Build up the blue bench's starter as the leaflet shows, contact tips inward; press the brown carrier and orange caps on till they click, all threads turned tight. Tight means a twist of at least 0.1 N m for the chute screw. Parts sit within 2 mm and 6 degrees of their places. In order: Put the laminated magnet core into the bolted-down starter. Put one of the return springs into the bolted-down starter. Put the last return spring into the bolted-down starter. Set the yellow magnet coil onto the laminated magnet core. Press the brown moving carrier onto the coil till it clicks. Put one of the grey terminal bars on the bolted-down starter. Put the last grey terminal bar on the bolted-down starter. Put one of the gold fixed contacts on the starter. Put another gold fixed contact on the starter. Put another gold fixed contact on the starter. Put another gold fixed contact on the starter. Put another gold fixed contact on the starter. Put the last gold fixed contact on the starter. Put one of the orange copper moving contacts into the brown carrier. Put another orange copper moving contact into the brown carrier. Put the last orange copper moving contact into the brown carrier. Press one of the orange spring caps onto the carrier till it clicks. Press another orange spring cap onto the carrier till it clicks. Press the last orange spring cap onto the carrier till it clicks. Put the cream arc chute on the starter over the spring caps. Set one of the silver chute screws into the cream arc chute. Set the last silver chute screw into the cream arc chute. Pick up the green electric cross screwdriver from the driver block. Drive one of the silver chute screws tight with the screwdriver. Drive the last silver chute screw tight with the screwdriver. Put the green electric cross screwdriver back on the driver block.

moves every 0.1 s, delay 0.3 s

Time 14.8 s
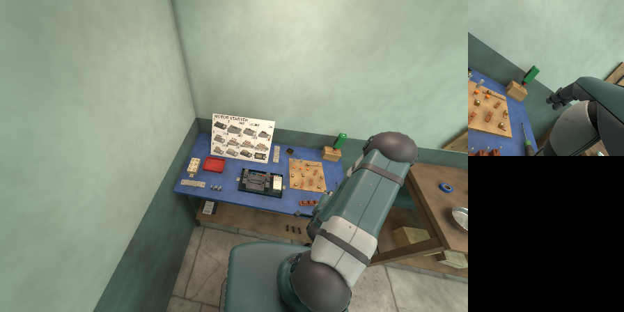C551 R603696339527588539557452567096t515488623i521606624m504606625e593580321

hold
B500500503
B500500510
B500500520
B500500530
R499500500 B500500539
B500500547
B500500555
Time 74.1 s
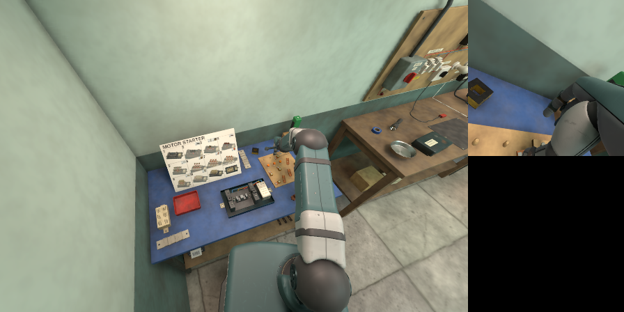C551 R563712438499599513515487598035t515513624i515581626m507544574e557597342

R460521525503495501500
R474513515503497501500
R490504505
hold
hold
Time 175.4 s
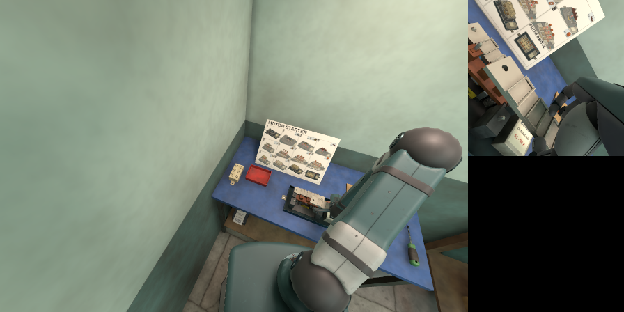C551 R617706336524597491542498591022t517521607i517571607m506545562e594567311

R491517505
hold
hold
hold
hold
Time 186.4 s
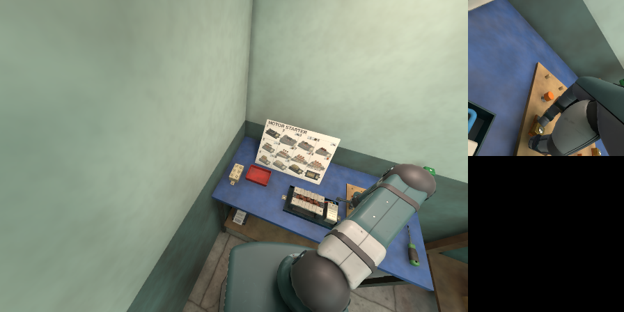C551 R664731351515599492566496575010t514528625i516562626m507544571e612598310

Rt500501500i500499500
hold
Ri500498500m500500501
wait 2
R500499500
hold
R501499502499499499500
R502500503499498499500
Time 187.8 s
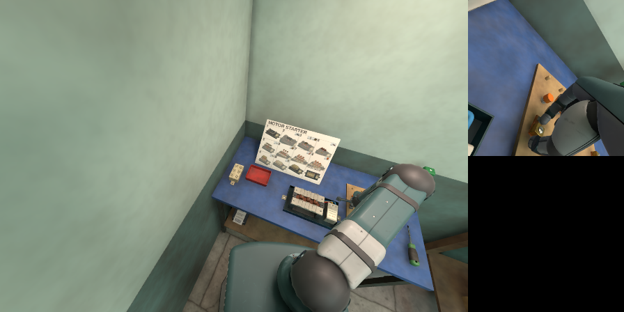C551 R664731351516598491564497576011t515529624i515565625m507544574e612599310

hold
Rt500504500
Rt500504500i500496500
Rt500499500
Ri500496500
Ri501495500
Ri501495500
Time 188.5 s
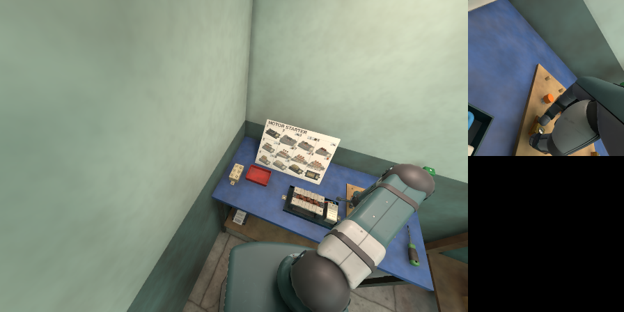C551 R664731352516598492564496576006t515532624i515563625m507544574e612599310

Rt500502500i500499500
Rt501506499i501496499m500500499
Rt501509497i501494497m500500497
Rt501508498i501493497
Rt500509498i501492498m500500497
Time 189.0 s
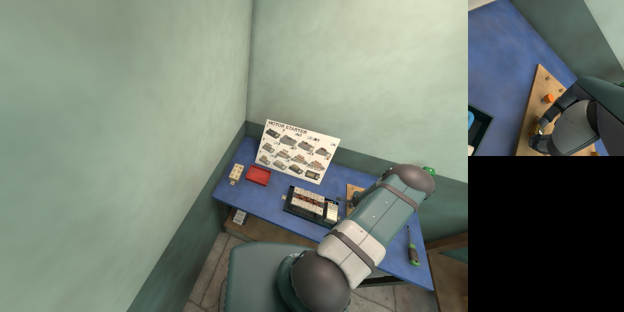C551 R664731352516598491564496577006t515530624i516558626m507544574e612599310

Ri501492498m500500497
Rm500500497
Rt501508498m500500497
hold
R500498500m500500497
R500495500
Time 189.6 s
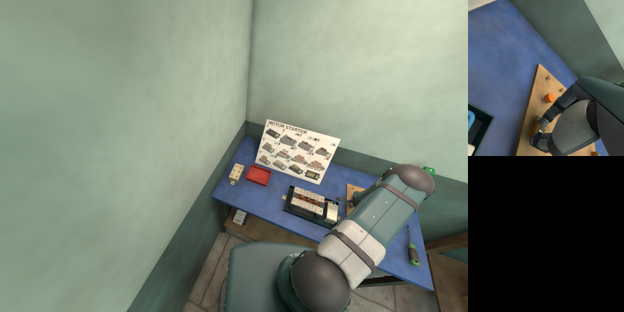C551 R664731352516598491564496577004t515532624i516558625m507544569e612599310

R500483500m500500497
R500463500
R498449500m500500497
R495446500500499500500
R486450500500498500500
R472459500500497501500
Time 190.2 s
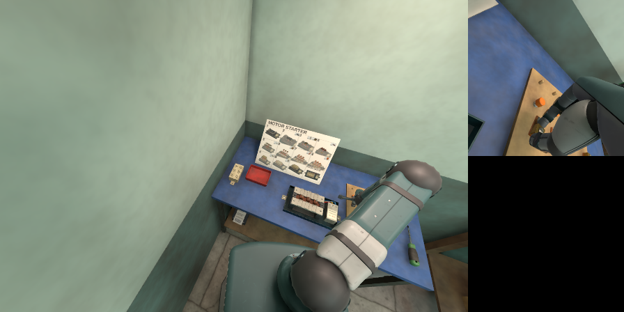C551 R664723351516598491564496577004t515532624i516558625m507544565e610591309

R459472499500496501500
R450485497500495501500
R446495495500494501500
R445500494500494501500
R445501491500494502500
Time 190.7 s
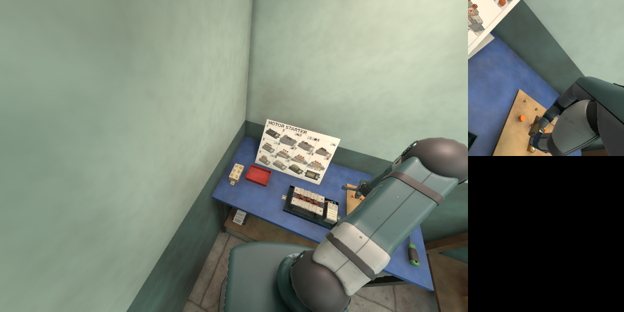C551 R652699351516598493561496579004t515532624i516558625m507544563e600568305

R446500489500494502500
R447502487501494501500
R448508484501494501500
R457519485500495501500
R471535490500497501500
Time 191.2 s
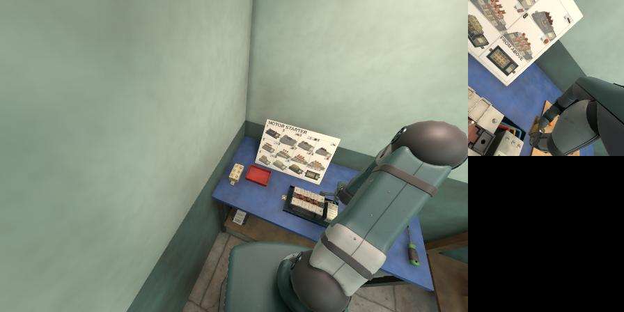C551 R623697347516599495551496586004t515532624i516558625m507544563e590560308

R484537495500498501500
R493521498
R498505500
hold
hold
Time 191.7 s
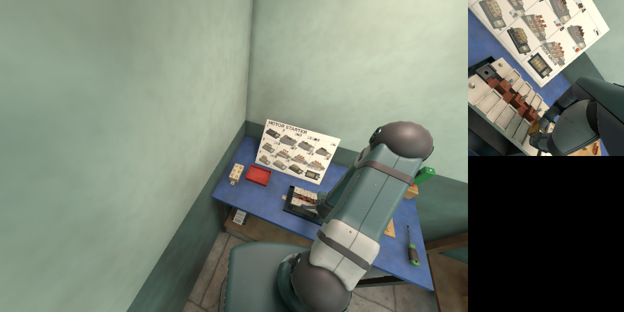C551 R604710340515599497545496589004t515532624i516558625m507544563e589570317

R500505501
R499509500
R499509500
R500506500501500500500
R501504501
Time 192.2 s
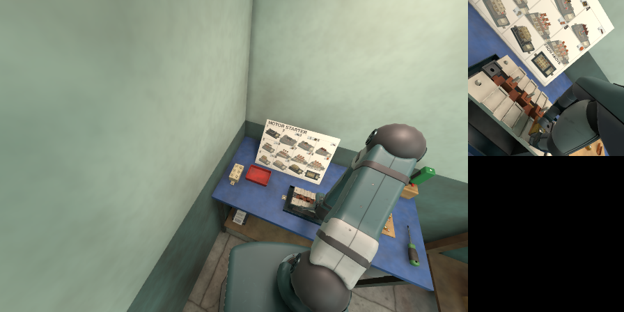C551 R604712340515599497544496589004t515532624i516558625m507544563e590573319

R500504500
R500503500
hold
hold
Rt500504499i500496499
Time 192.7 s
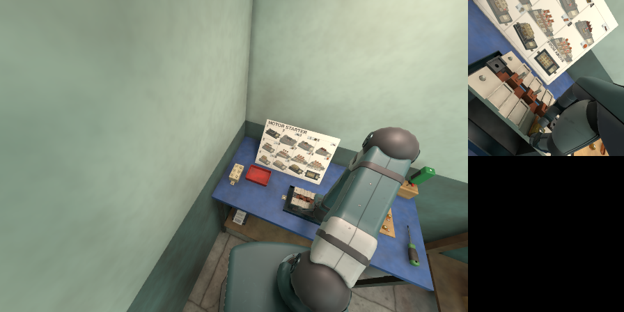C551 R603716340515599498545495589004t515532624i516558625m507544563e591576320

R500500500t499500500i500499500
Rt500498500i500502500
Rt500496500i499504500
hold
Rt500498500
Ri500503500
hold
Ri500503500
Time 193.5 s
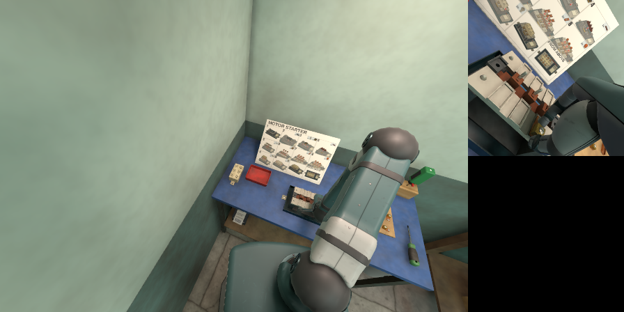C551 R603716340515599498545495589009t515529625i515560625m507544563e591577321

Rt500501500
Ri499503501
hold
Ri499503501
R501499500500500500500t500498500i499506500m500500501
R506486502i499508500m500499505
R513469505499500499500m500499504
R526471509499500497500i500501500m499500507
R540487513498501496500i501498500
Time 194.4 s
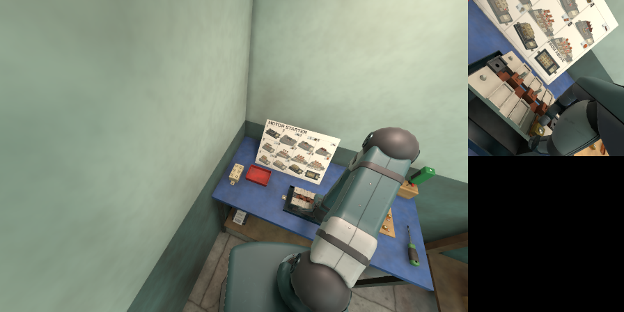C551 R604715340515599498545496589011t515528625i515565625m507544563e591576320

R549498515497501496500m500500503
R551500512497501495500i500498500m500500502
R551499509498501495500m500500502
R552499507498501495500m500500502
R553500504497501495500m500500502
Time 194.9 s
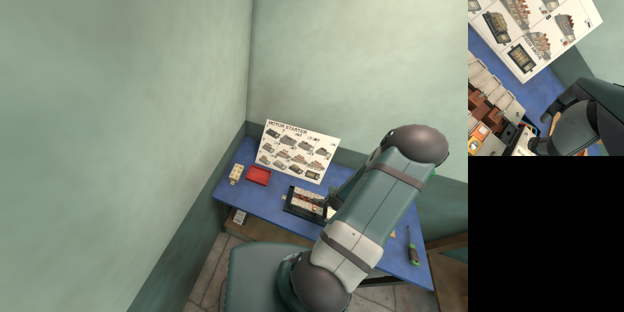C551 R623706346521598494545496589013t515527625i515567625m506543571e592567312

R553500502497501495500m500500502
R552500500497501495500m500501502
R552500497497501495500
R552500495497501495500
R552499494497501495500
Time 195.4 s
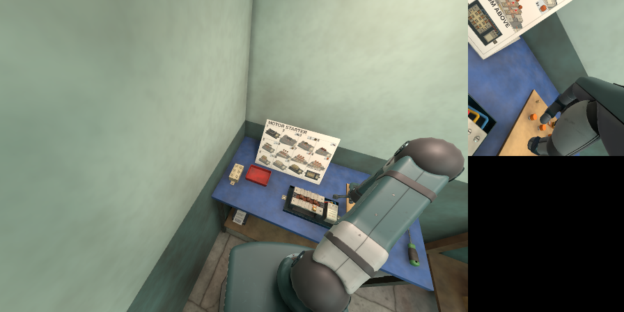C551 R649706349528595489547497588013t515527625i515567625m506543573e601573308

R551500491497501496500
R550500489497501496500
R550501487497501496500
R550502486497501496500
R547510485497501496500
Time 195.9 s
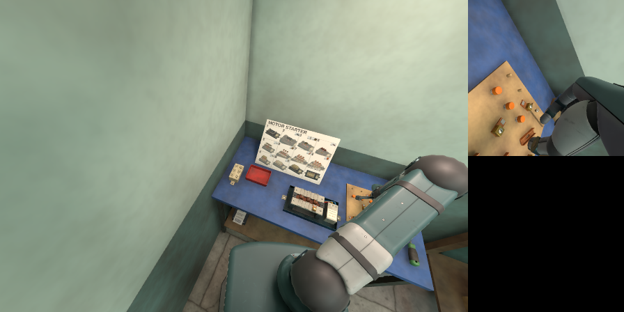C551 R680706346536592482548499588013t515527625i515567625m506544574e610581303

R542521485497501496500
R531534488
R518544493499501498500
R507534497
R501515499
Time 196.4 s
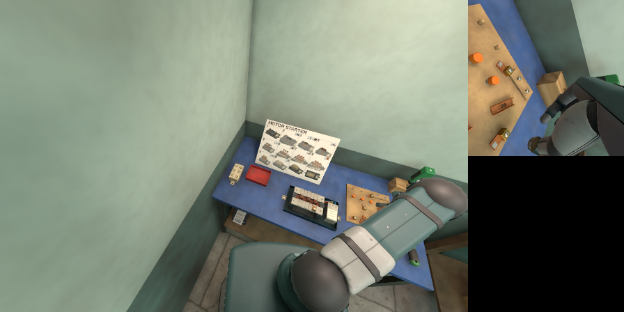C551 R706712338541588475550501586013t515527625i515567625m506544574e619596298

hold
hold
hold
hold
R499509501
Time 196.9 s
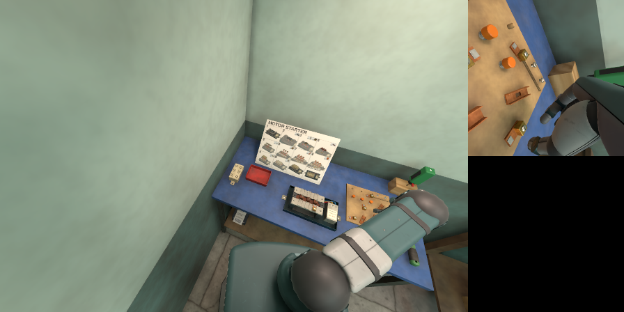C551 R709724337542587475551501586013t515527625i515567625m506544574e622611297

R499517501
R500518501
R500514501500500500500
R499508500
hold
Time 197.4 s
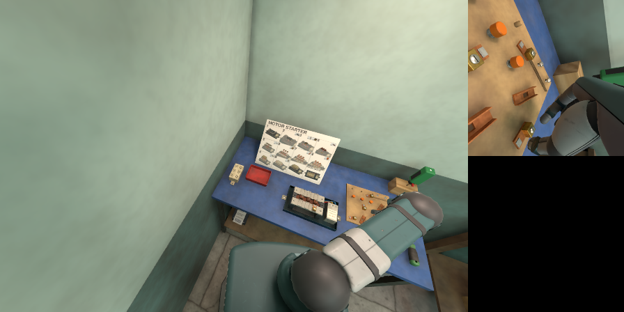C551 R709728337542587475551501586013t515527625i515567625m506544574e622614297

Rt501500500
hold
Rt501505500i500495500
hold
Rt501505500i500495500
Rt501505500i500495500
Rt501505500i500495500
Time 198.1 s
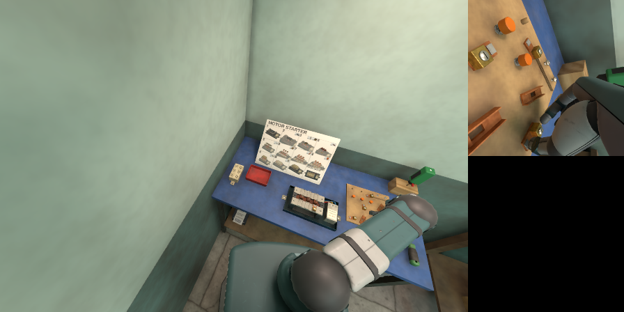C551 R709731337542587475551501586012t514528624i515566625m506544574e622618297

Rt502506500i501495500
Rt502503499i501497499
Rt502503499i501497499m500500498
Rm500500497
Ri500497499m500500497
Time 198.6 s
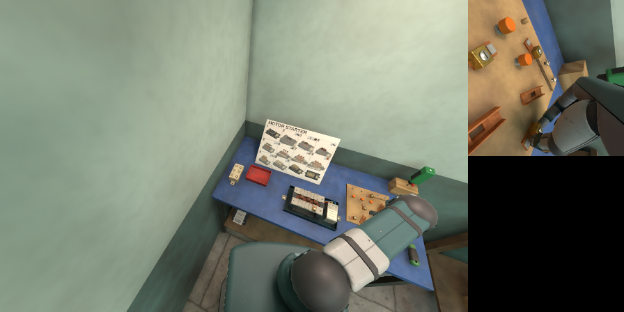C551 R709731337542587475551501586004t514533625i516560626m506544575e622618297

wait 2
R501501500503505504500
R502500500505509508500
R502500500506511509500
R502500500507512509500
R502500500507512508500
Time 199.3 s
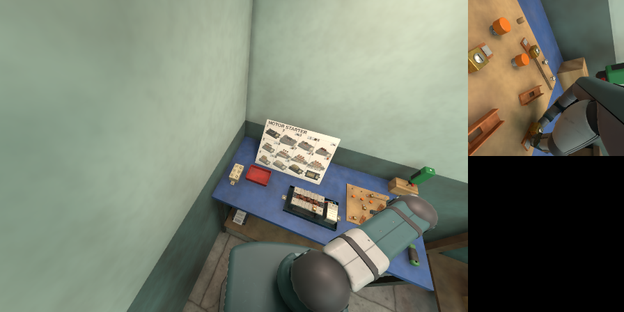C551 R709731337537590475555501584004t513533625i516559626m507544571e622618297

R502500499507512507500
R501500499507512507500
R501501499507512507500
R501501499507513506500
R501501499507512505500
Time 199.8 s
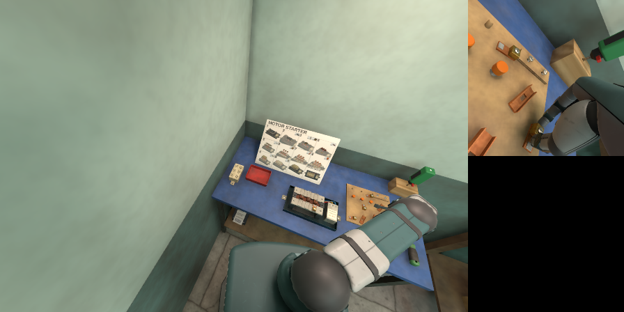C551 R709731337518597481571501570004t513533625i516559626m507544571e622620296

R501501500504507503500
hold
hold
R500500500500500500500i500498499m500500499
Rt501501500i500499500
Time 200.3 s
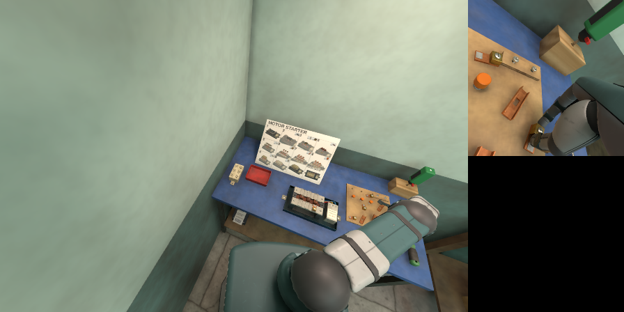C551 R709731337506599489583501556004t514533625i516559626m507544571e623621295

Rt500499500i500501500m500500501
Rt500496500i500503500m500500501
Rt500494500i500505500
Rt500495500
Rt500496500
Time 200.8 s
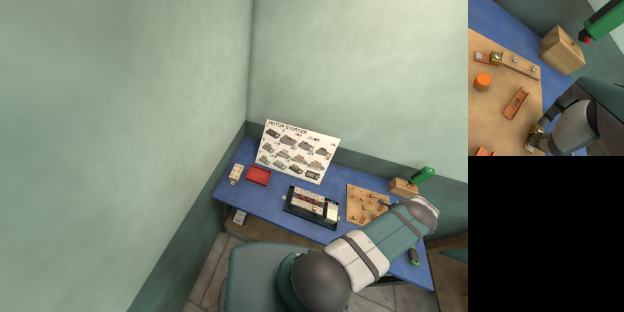C551 R709731337506599489583501556005t514533625i516560626m507544571e623621295

Rt500497500
hold
Rt500497501
hold
hold
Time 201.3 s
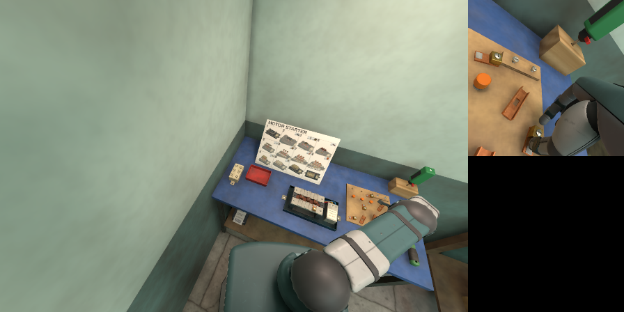C551 R709731337506599489583501556012t513528624i516564626m507544572e623621295

R500500500
R500499500t501498500i499502500
R498495500498496498500t502498500m500500501
R497491500495491496500t502500500m500500502
R495493500493488494500t501502500
R495498500492487493500
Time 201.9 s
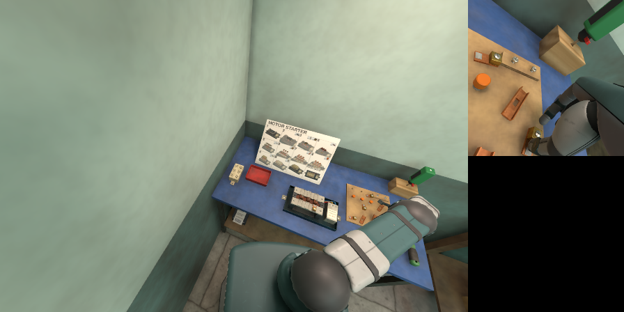C551 R709731337506599489583501556014t513526625i516565626m507544572e623621295

R496506500494490495500
R498510500496494497500
R499508500
Rm500499501
R499502500500500500500
